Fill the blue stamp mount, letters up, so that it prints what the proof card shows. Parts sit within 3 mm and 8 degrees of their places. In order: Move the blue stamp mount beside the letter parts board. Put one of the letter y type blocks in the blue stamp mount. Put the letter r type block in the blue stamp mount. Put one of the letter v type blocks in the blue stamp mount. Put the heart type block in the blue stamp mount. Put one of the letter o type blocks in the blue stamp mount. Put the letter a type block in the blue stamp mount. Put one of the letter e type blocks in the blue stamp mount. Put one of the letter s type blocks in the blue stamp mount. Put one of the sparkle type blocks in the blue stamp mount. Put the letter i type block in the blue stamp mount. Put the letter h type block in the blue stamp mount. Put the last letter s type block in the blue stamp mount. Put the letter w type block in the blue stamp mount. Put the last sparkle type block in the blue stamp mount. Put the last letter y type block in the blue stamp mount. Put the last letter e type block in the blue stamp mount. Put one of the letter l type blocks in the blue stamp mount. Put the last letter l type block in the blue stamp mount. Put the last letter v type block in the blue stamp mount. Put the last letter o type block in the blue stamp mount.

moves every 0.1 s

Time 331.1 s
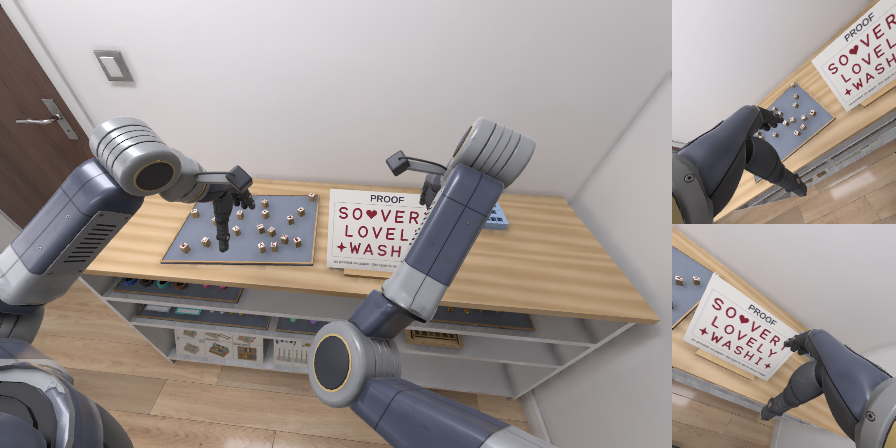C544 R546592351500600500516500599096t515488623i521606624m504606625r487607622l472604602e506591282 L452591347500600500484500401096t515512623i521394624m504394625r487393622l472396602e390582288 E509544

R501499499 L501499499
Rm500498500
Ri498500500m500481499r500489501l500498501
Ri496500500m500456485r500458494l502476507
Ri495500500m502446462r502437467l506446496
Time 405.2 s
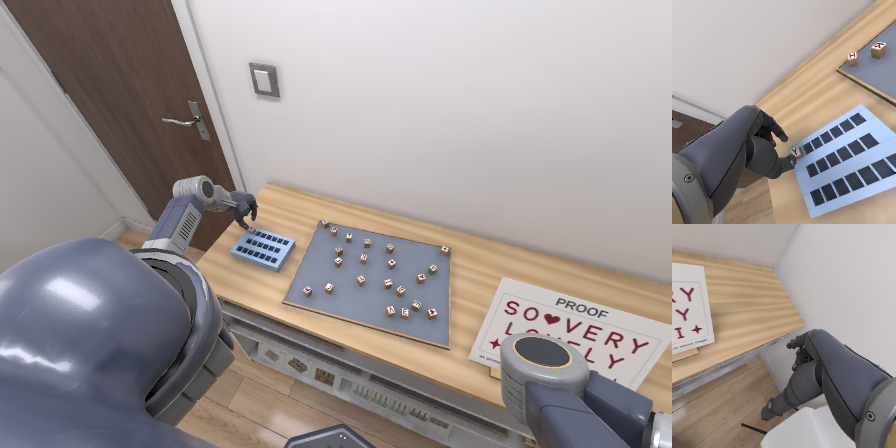C547 R634610235500600500598500519072t515488623i515606624m506544575r490540566l478539560e567600273 L433655396501600500464501407012t515473624i515434625m507457574r490460566l479461560e414609296 E532547

Le522518502
Le522516503
L500499499500500501500e522515504
Le522513505
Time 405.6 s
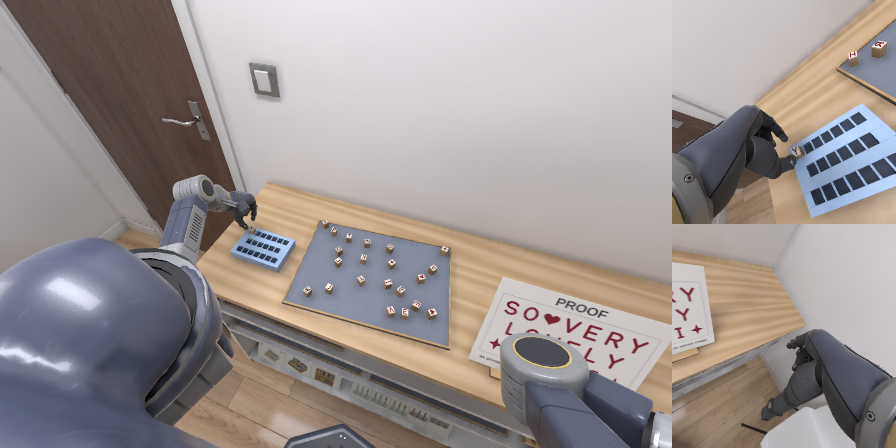C547 R634610235500600500598500519072t515488623i515606624m506544575r490540566l478539560e567600273 L433655397500600500464500407012t515473624i515434625m507457574r490460566l479461560e423617297 E532547

Le522511505
Le522509506
Le522508506
Le517506505
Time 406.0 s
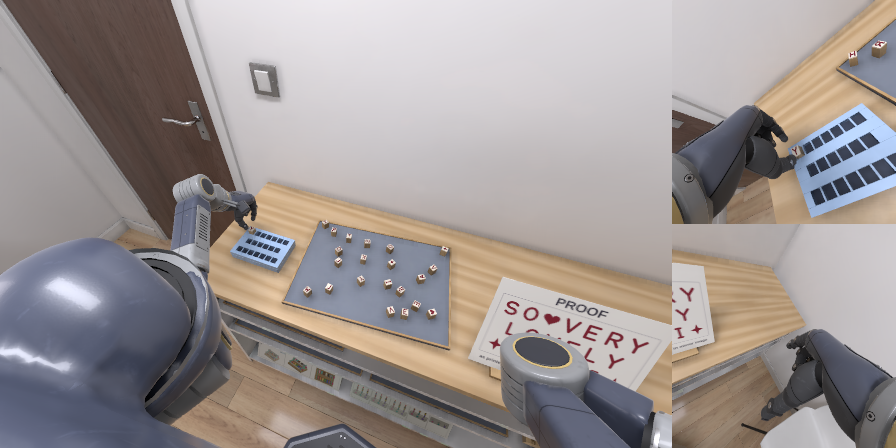C547 R634610235500600500598500519072t515488623i515606624m506544575r490540566l478539560e567600273 L433655396500600500464500407012t515473624i515434625m507457574r490460566l479461560e433621299 E532547

hold
hold
hold
L509499499t500501500i500499500
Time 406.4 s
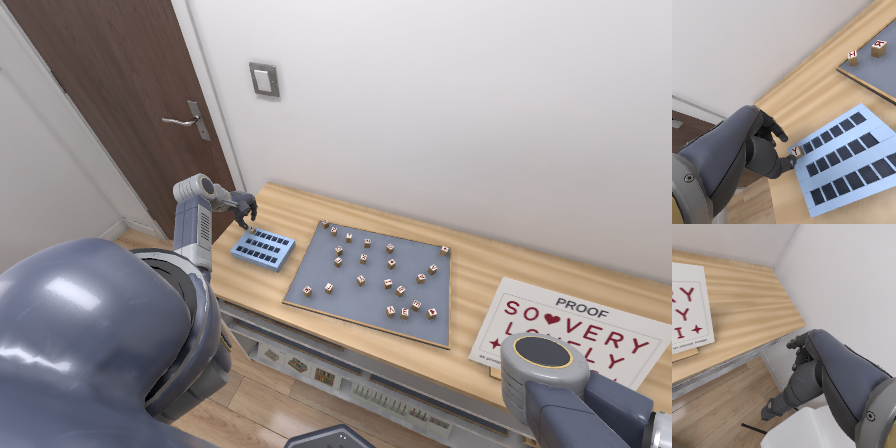C547 R634610235500600500598500519072t515488623i515606624m506544575r490540566l478539560e567600273 L433654396500600500464500407012t515473624i515434625m507457574r490460566l479461560e435622300 E532547

L521499499500499500500
L534499500500498500500
L545500500500497500500
L553501500500497500500
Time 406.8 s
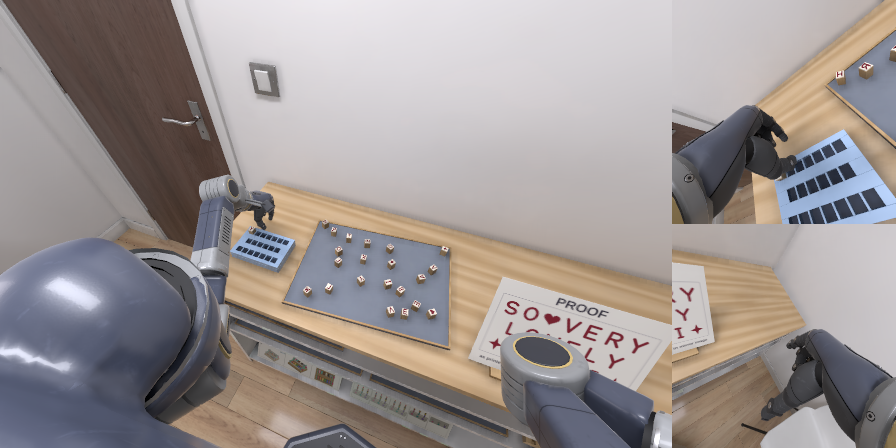C547 R634610235500600500598500519072t515488623i515606624m506544575r490540566l478539560e567600273 L450655397500600500467500406014t515474625i515433625m507457574r490460566l479461560e439624299 E532547

L557500500500497500500
L558500501500497500500
L558500501500497500500
L558501500500496500500
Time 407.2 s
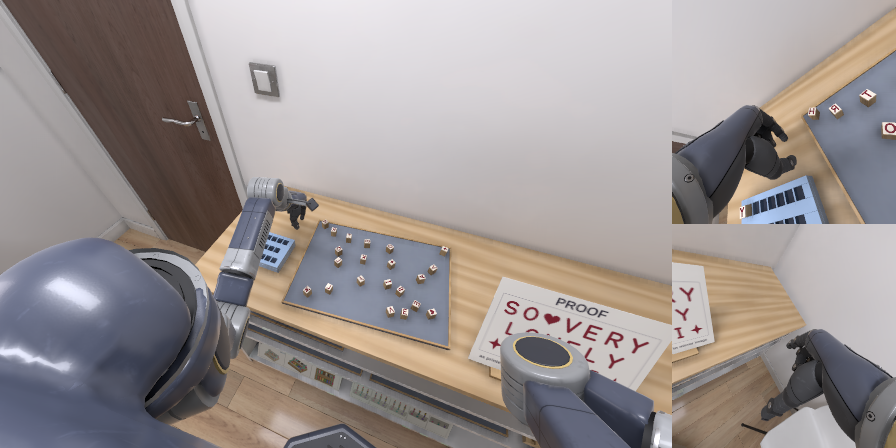C547 R634610235500600500598500519072t515488623i515606624m506544575r490540566l478539560e567600273 L475655398500600500471499404014t515474625i515433625m507457574r490460566l479461560e447625301 E532547

L557500500501496499500
L553501500501497499500
L546504500500498500500
L530509500
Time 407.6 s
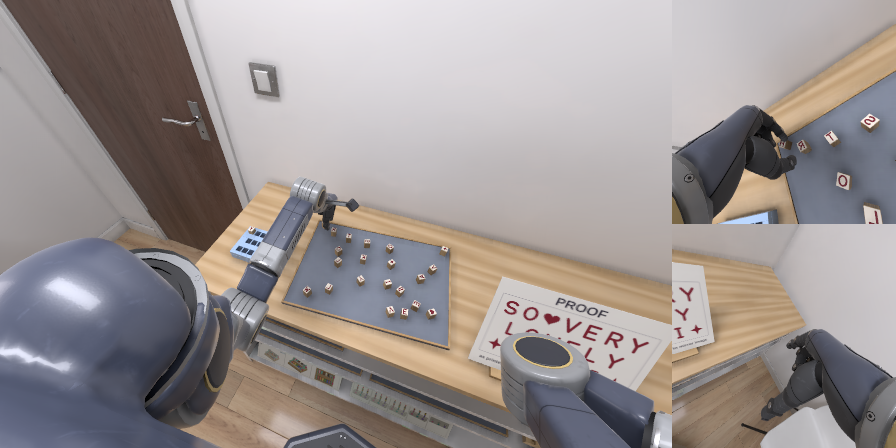C547 R634610235500600500598500519072t515488623i515606624m506544575r490540566l478539560e567600273 L496657398500600500475500403014t515474625i515433625m507457574r490460566l479461560e454624305 E532547

L515512500500499500500
L505508499
hold
hold
hold
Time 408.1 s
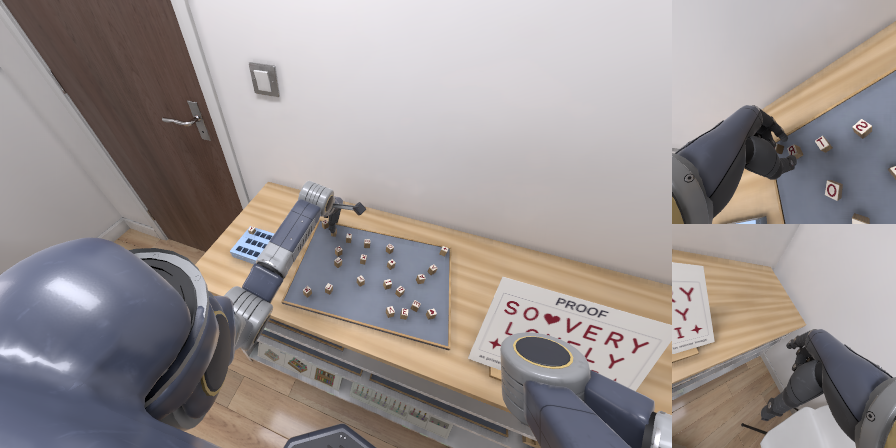C547 R634610235500600500598500519072t515488623i515606624m506544575r490540566l478539560e567600273 L499660398500600500476500403014t515474625i515433625m507457574r490460566l479461560e456624305 E532547

hold
L499499500
hold
L499499500
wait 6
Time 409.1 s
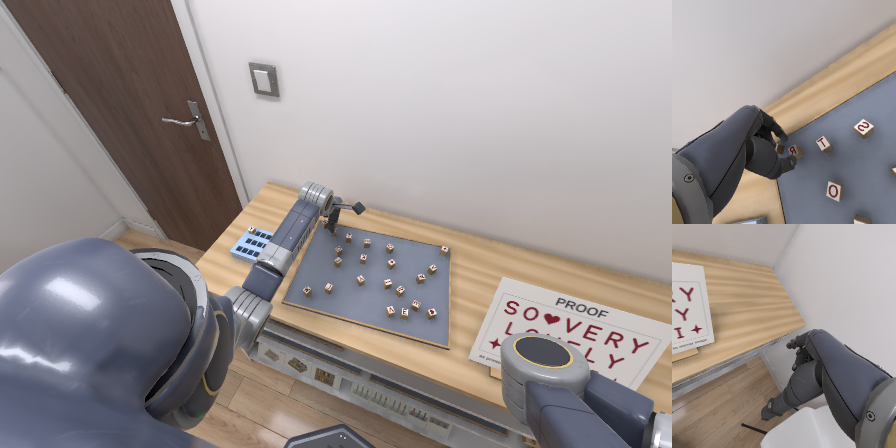C547 R634610235500600500598500519072t515488623i515606624m506544575r490540566l478539560e567600273 L499660399500600500476500403014t515474625i515433625m507457574r490460566l479461560e455624306 E532547

L500506498501499500500
L499512497
L499515497500499500500e498501498
L499513499
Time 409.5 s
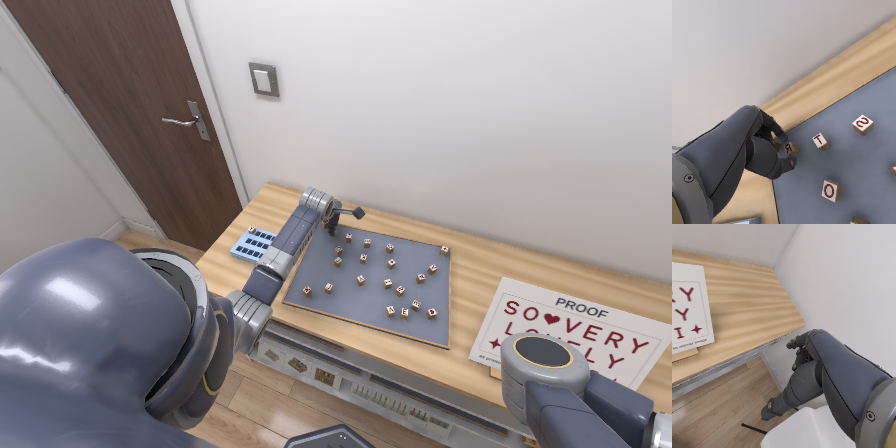C547 R634610235500600500598500519072t515488623i515606624m506544575r490540566l478539560e567600273 L498664398500600500477500403014t515474625i515433625m507457574r490460566l479461560e455625304 E532547

L500507499
hold
L500499499
hold
Lt500495500i500503500
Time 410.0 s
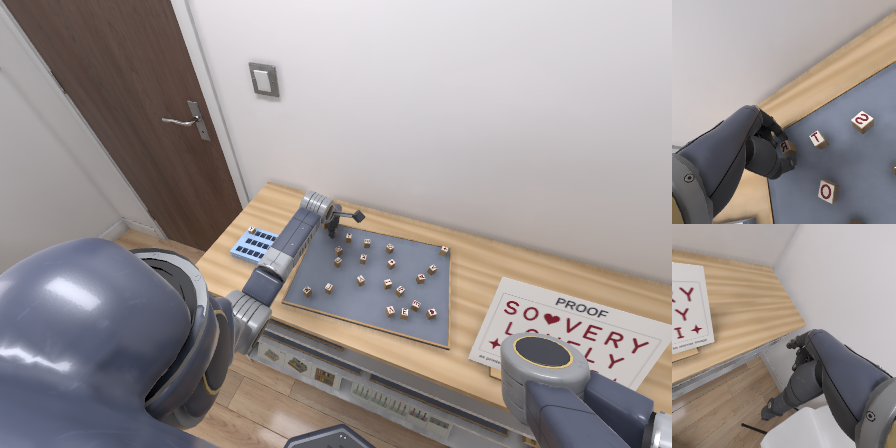C547 R634610235500600500598500519072t515488623i515606624m506544575r490540566l478539560e567600273 L498666398500600500478500403013t515473625i515433625m507457574r490460566l479461560e455625304 E532547

Lt500494500i500504500
hold
Lt500495500i500504500
Lt500495500i500504500
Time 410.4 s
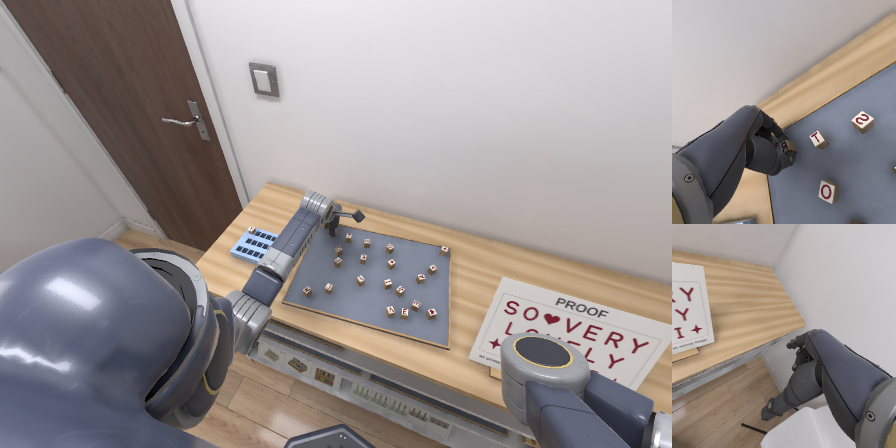C547 R634610235500600500598500519072t515488623i515606624m506544575r490540566l478539560e567600273 L498666398500600500478500403006t515468625i515437625m507457574r490460566l479461560e455625304 E532547

Lt500499500i500501500
Lt501495498i501504498m500500498r500500499l500500499
Lt501493497i501506498m500500497r500500497l500500497
L500498499t501492497i501507498m500500497l501500497
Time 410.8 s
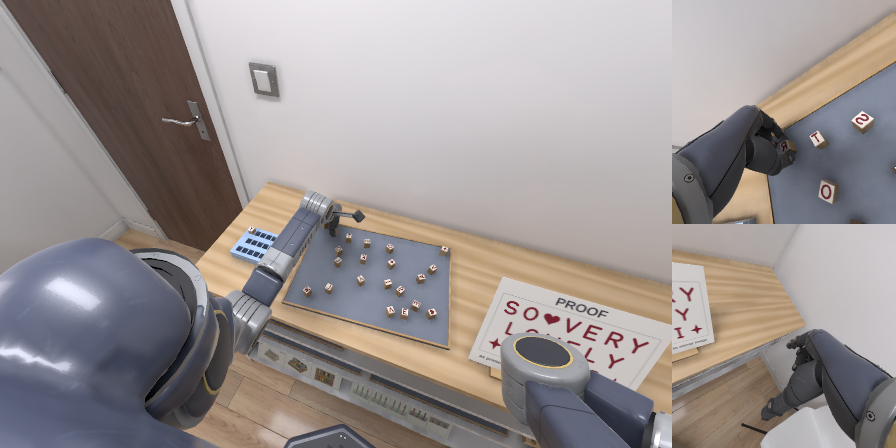C547 R634610235500600500598500519072t515488623i515606624m506544575r490540566l478539560e567600273 L498666398500600500478500403004t515466624i516437625m507457572r491460564l479461558e455625304 E532547

L500489499t500493498m500500497r500500497
L498478499m500500497r500500497l501499498
L489470498500501500500m500500497l500500498
L478467497i501507498m500500497r500500497l500500498
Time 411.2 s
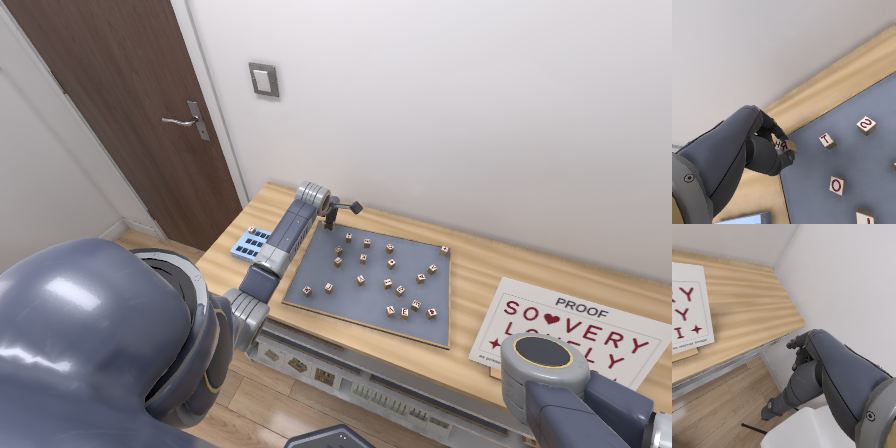C547 R634610235500600500598500519072t515488623i515606624m506544575r490540566l478539560e567600273 L495657398500600500477500403004t515466624i516437625m507456569r491460561l479460555e454624305 E532547

L459477497500503500500m500500497l500500498
L444491496500504500500
L438499496500504500500m500499498r499499499l500499498
L438500496500504500500
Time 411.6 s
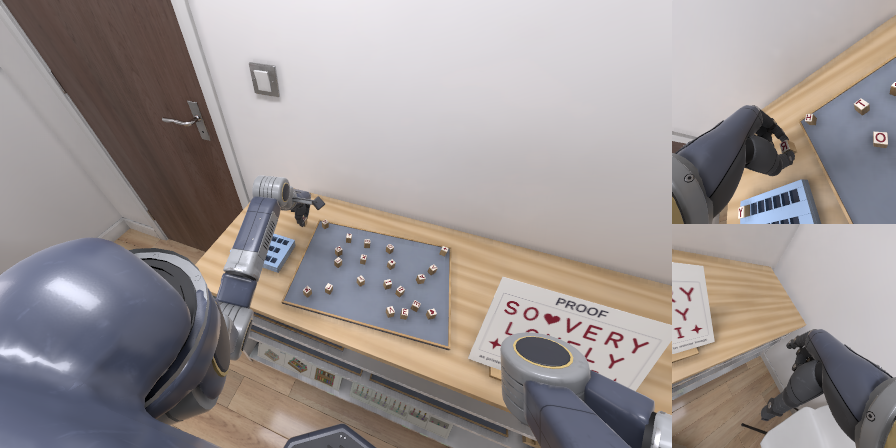C547 R634610235500600500598500519072t515488623i515606624m506544575r490540566l478539560e567600273 L472653397500600501472501404004t515466624i516438625m507456566r490460559l479460553e448626300 E532547

L438499495500504500500
L439499495499504500500r500498499e480496496
L443499496499504500500
L448500496500504500500
